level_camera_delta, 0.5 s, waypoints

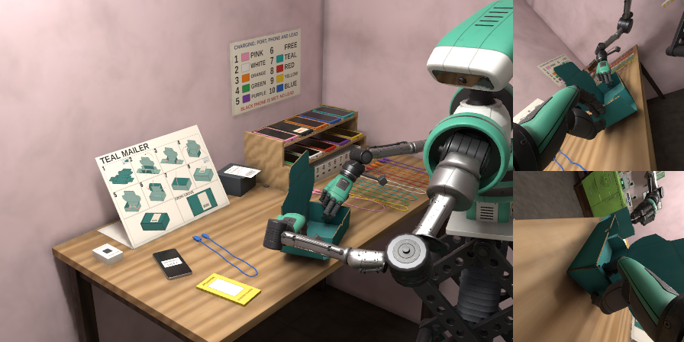R 217 892 1782, -41 90 14, -39 -3 -92, 14, tips 14 33 122, 23 62 123, 6 63 123, -10 43 54, -22 42 51. L 102 824 1491, 13 87 48, -30 50 -82, 7, tips 15 -37 123, 23 -58 125, 6 -59 124, -10 -40 66, -22 -40 60. Base. Camera 921, -1 38 93, 100 2 0

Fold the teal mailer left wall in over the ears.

R502510502500500498499t500501500i500499500m500500500r500499502l501500501 L520490550500500500537t500518502i500483500m500480501r500500500l500501500 B500500500
